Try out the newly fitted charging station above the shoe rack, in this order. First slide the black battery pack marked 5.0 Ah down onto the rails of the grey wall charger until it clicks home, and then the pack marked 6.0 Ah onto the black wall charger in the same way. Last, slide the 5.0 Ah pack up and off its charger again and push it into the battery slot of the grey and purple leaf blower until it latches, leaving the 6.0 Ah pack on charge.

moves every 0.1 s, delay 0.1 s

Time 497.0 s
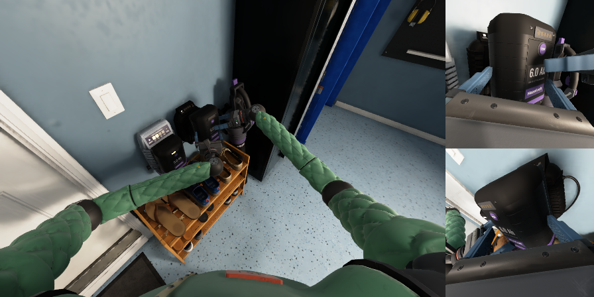C550 R486655424405531502511526596110e603649314 L475660413482495598598506519110e377649295

R476487490504491510500 L502487512505508507500
R476487490504491509500 L501487513505508507500
R477487490504491509500 L502488513505508507500
R478488490504491508500 L504488512504508506500
R479490489503490507500 L505489511502508506500
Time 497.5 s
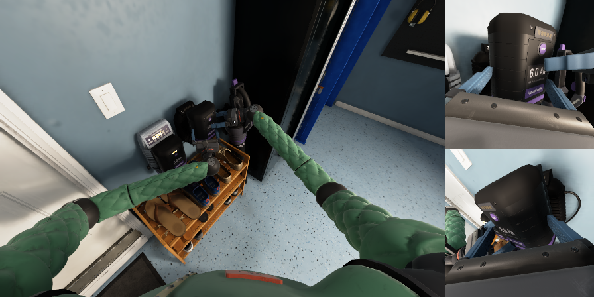C550 R482652426403524504509518598110e598652313 L471657415481485597597511521110e375647296

R481491489502490506500 L506490510501508505500
R482491488502491506500 L507491511501508504500
L509492510
hold
L511492508499509504500
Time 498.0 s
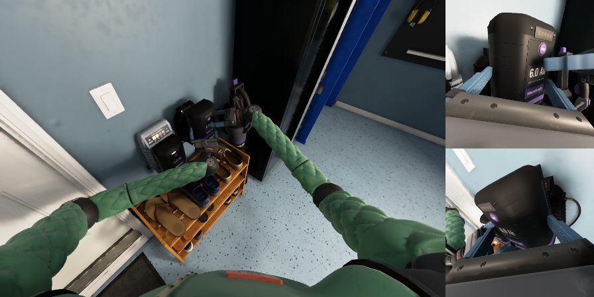C550 R481651426402521504508516598110e596652313 L470657415481482596597512522110e375647296

hold
L510492509
R484493488 L509492510
R480492491499490504500 L505491513497507503500
R476491494497489504500 L501490515496507503500
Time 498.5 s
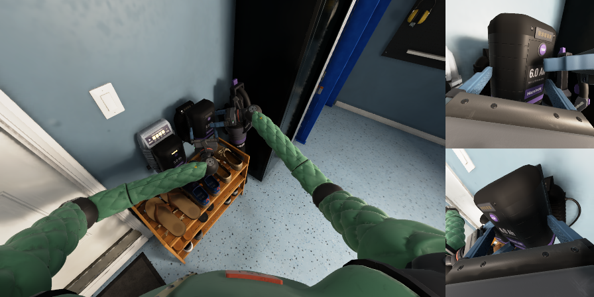C550 R480651427402521504507516598110e595652314 L469656416481482597597513522110e374647296

R472490497497489503500 L498489518496506503500
R471489498497489503500 L496489519495506503500
R472488498497489504500 L497489519
R474491496 L498489517497508503500e491482514
R476491495 L501491516
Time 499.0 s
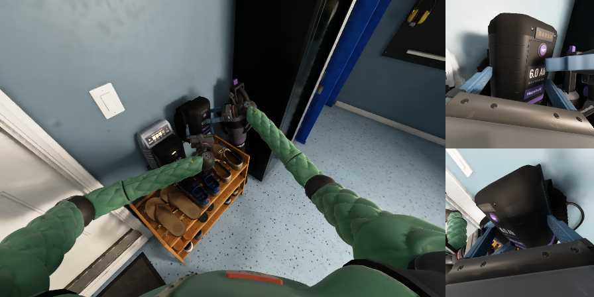C550 R474649432402521499504522597110e589648321 L464655421478487597596513524110e372644297

R478492493 L502493515498508504500
R480495492 L505498513
R482499490 L507500511
R484502489 L508503510
R484503488 L508506510
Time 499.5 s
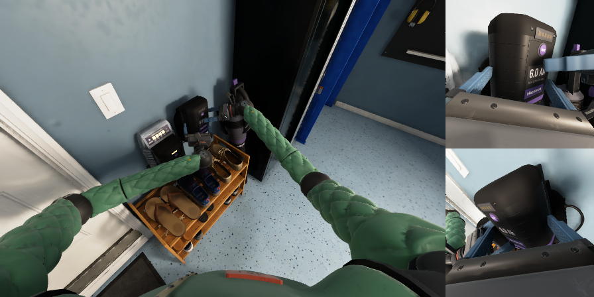C550 R472652434402521499504522597110e585648323 L461656423478488597596514524110e371643298

R484504488 L508507509
R484505488 L508508509
R484506488 L509508510
R484507488500491504500 L509508510499508502500
R485509488 L509510509
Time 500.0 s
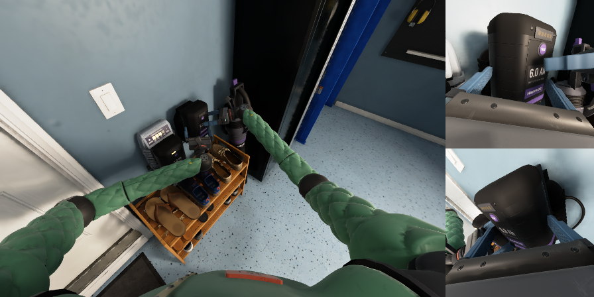C550 R472658434402521499504522597110e584649322 L461663423478487597596514524110e373645297

R484511488 L509512509
R485512488 L509513509
R485511487 L509512508
R485510487 L509511508e503494510
R485508487 L509509508
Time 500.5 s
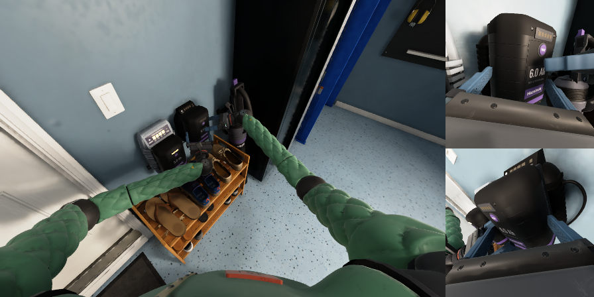C550 R472668434402521499504522597110e582651320 L461673422478488597596514524110e375648295

R485505488 L510505509
R485502488 L510503509
R484502487 L509502508
R484504488 L509505508
R484506488 L509506509
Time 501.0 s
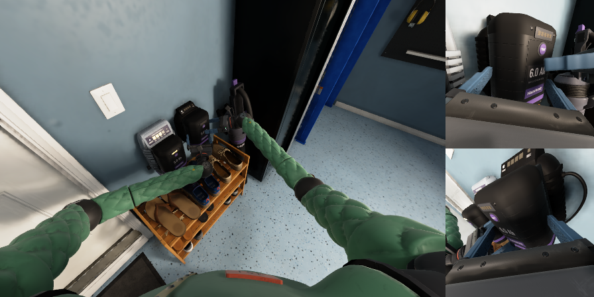C550 R472671435402520499504520598110e580652321 L461676424478486597596516524110e376649297

R484507488 L509508509
R484507488
hold
hold
R487505490496492501500 L508503505497509498500
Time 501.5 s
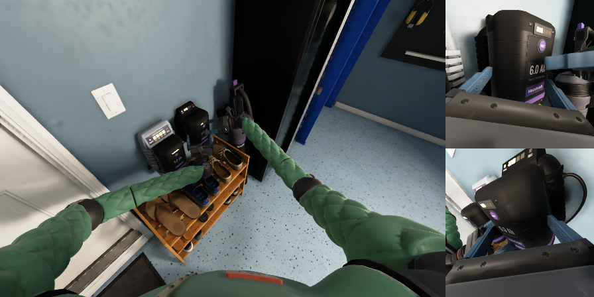C550 R472671436402519500503518598110e579652322 L461677425479484596595518524110e377649298

R490504492497493501500 L507502502499509498500
R494502494498494501500 L505501498500509498500
R499499496499495501500 L502497496501508499500
R502497498500496501500 L500495493500508499500
R506495499500497501500 L499495491500505499500
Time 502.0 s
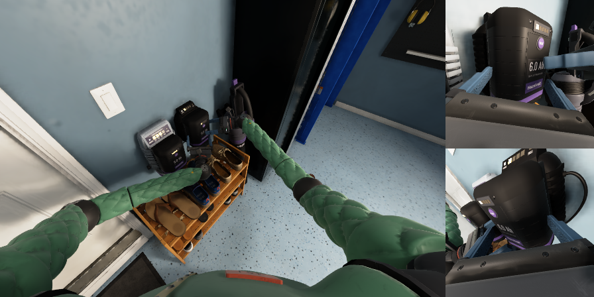C550 R472672435402518498501516599110e579652320 L462678422486483598597516517110e374648295

R512495495e498498502 L504495488
R520497489e506503494 L513496485
R531499481 L524496479501501500500
R541498476500500500500 L531497473e514509499
R547495478501502499500 L531499466499500500500e514511496
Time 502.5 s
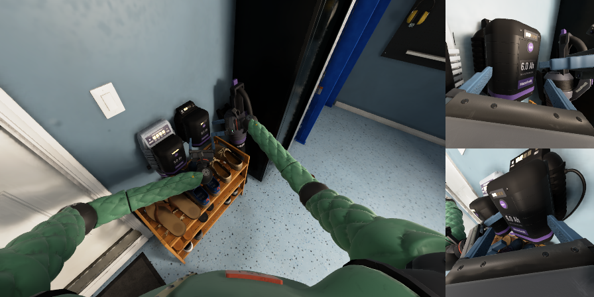C550 R485671428402518497500516599110e589655313 L470677413489482598598515514110e375650293

R549492484501504499470 L523502461498499499500e510512490
R549486496501507497500 L506508459496498497500e500512482
R548482507500510495500 L487513459494496496460e490509476
R547477515501513494500 L474517460493496495460e482506472
R546477517501513494500 L469518462493496495460e479503471
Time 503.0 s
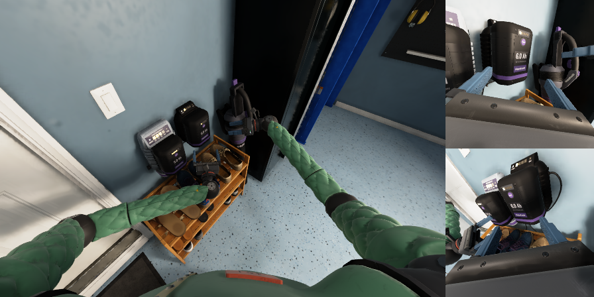C550 R510665429404525512516514598080e610653304 L470682393484492598598512517095e371655282

R545477518501513494500 L469517464494496495460e479501473
R546475521501514493500 L468518464493496495466
R541476525501514493500 L469518464493496495500
R538474531502515493500 L468518463493495494500
R531473537502515493500 L469518463493495494500
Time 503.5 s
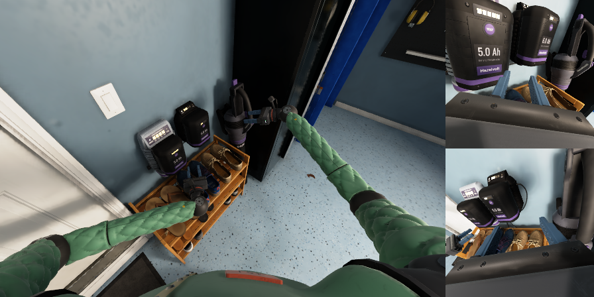C550 R532653442413535535541509591080e625644304 L454692374476506597597505523040e358655266

R526474540501515493500 L470518464493496495500
R523474542501515493500 L470517465493496496500e480492477
R521476540501514493500 L472515467494496496500e482492480
R517480531501511494500 L479511475495497496500e487494485
R511486520501508496500 L486508482497498497500e492496490
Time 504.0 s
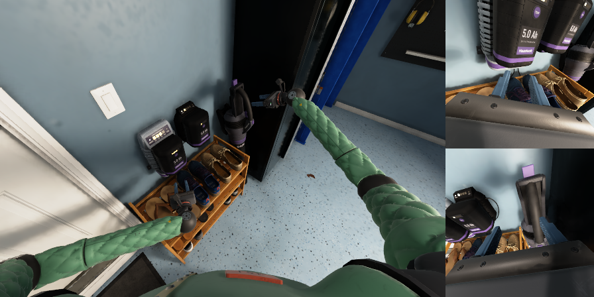C550 R545641462429544555562501578080e629633314 L440701357471520594596500529040e348651253

R506493509 L493503491
R502496503
hold
hold
hold
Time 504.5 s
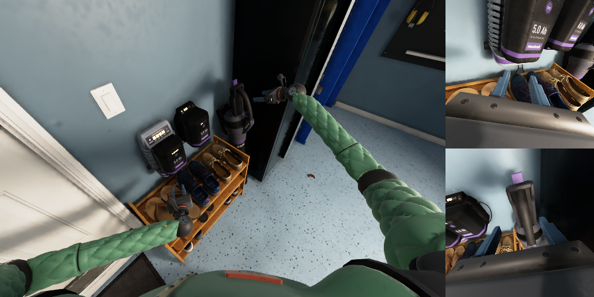C550 R546640465432545558565500576080e628632315 L438702355471521593595499530040e347650252

R499498498
hold
L501498499
hold
hold
R499498499
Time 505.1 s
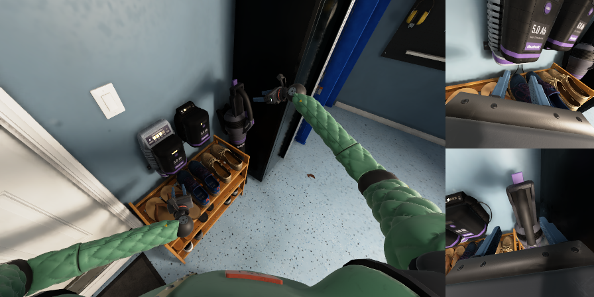C550 R546640465432545558565500576080e629632315 L439702355471521593595499530040e347650252

hold
R496501502
R491505509
R483511517
R477516524 L499499500
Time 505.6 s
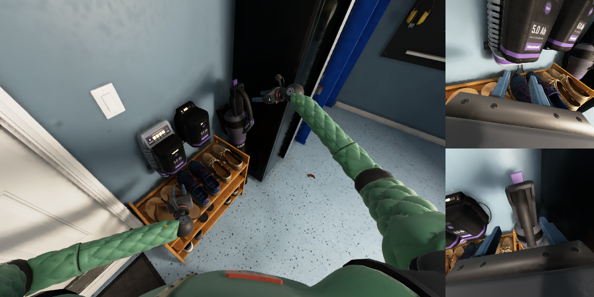C550 R543642469432545558565500576080e624632319 L439702356471521593595499530040e347650252

R474519527
R475517527
R477515523e460501523
R479512518e464501520
R484510513e470499516
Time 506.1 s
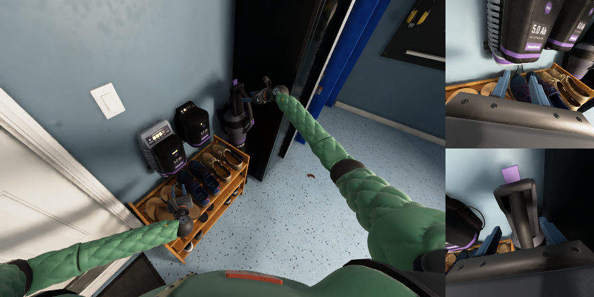C550 R531652482431545557564500576080e607633329 L439701355471521593595499530040e348650251

R487506511
R490504507
R496502503
hold
R500498499
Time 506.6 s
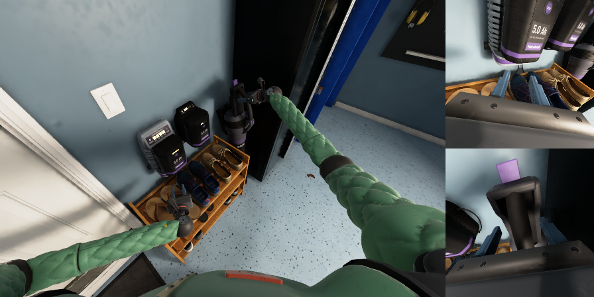C550 R527655485432545558565500576080e602633332 L439702355471521593595499530040e348650251

R500498498500501500460
R500498499500501500460
R500498499500500500460
R500498499500500500460
R500498498500500500460
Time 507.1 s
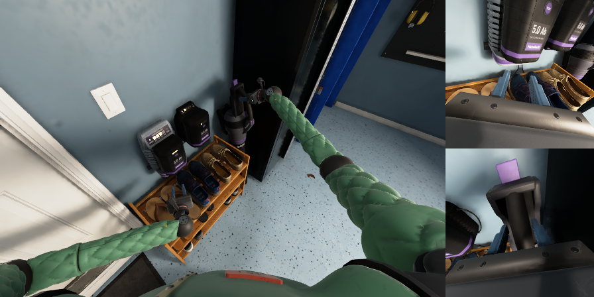C550 R527655486432545558565500576040e602633332 L439702355471521593595499530040e348650251

R500498498500500500460
hold
hold
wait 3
R501497499
R502497498
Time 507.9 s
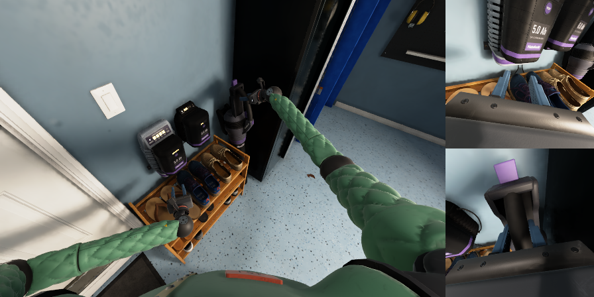C550 R526655485432545558565500576035e602633332 L439702355471521593595499530040e348650251

R504497496
R506497494501500501500
R509496492
R511496490501500501500
R512496489501500501500
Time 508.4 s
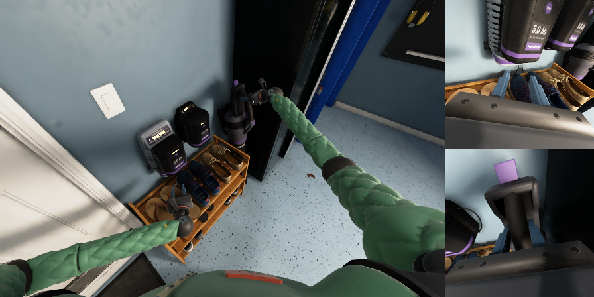C550 R529655483432544558565500576035e605634329 L439702355471521593595499530040e348650251

R512496489501500501500
R514496488502500502500
R515496486
R516496485502501502500
R516496485502501502500
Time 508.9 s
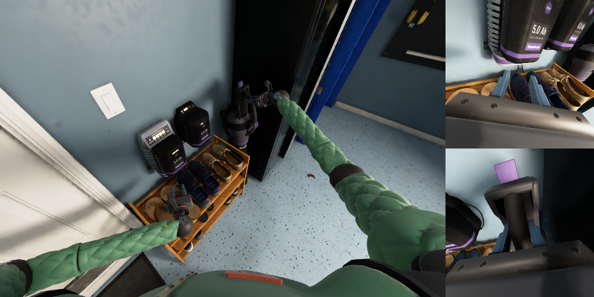C550 R536654477430540559565500576035e612637322 L439702355471521593595499530040e347650251

R518496484502500502500
R518497484502500502500
R518497484502500502500
R519497483502501502500
R518497484502501502500
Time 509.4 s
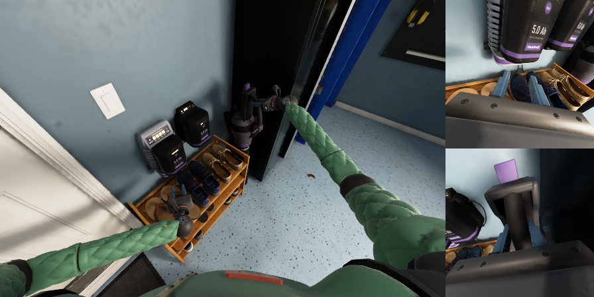C550 R545654470429535561565500576035e619641313 L439702355471521593595499530040e347650251

R518497483502500502500
R517497484501500502500
R517497484501500502500
R516497485501501502500
R514497486501500502500
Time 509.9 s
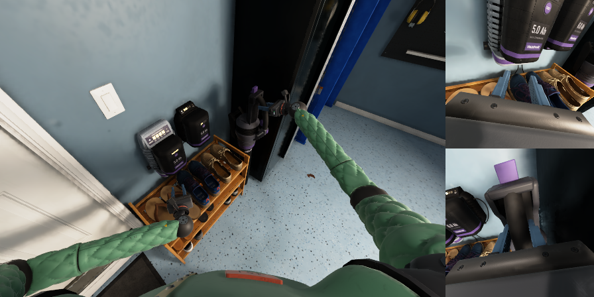C550 R554655462427530562565500576035e625644303 L439702355471521593595499530040e347650251

R513497487501500501500e500506492
R512497488501500501500e499506493
R510497490501501501500e500504494
R509497491501501501500
R507497492501500501500
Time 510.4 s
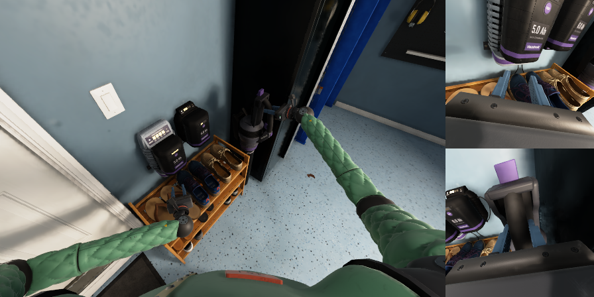C550 R560656456427527563565500576035e628647297 L439702355471521593595499530040e347650251

R506497493
R503496495
R502496496
hold
hold
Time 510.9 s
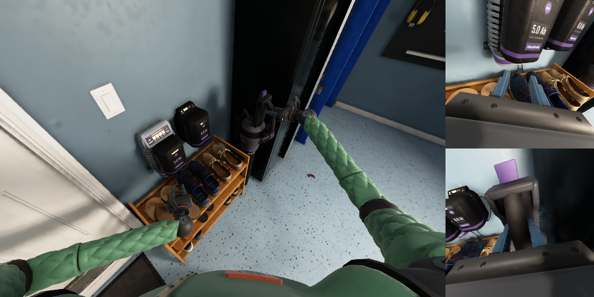C550 R563656454427526563565500576035e629647295 L439702355471521593595499530040e347650251

R500496498500500500500
hold
R500496498500500500540
R499496499500500500540
R499496499500500500540
R499496498500500500540
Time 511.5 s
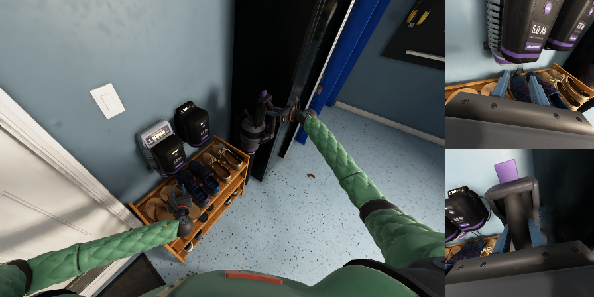C550 R563655455427525563565500576047e629647296 L439702355471521593595499530040e347650252

R500500498500500500522
hold
R500500498
R506497492
R514493486
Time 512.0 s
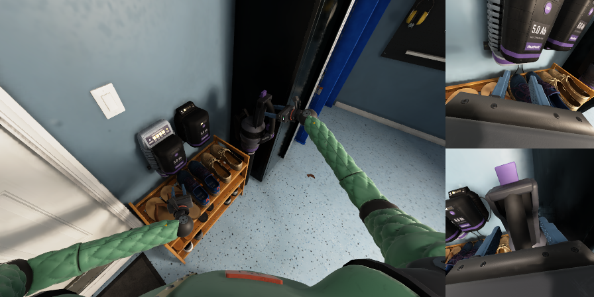C550 R563656454427525563565500576080e630647295 L439702356471521593595499530040e347650252

R521490480
R524489478
R525489476
R525489477
R521491480
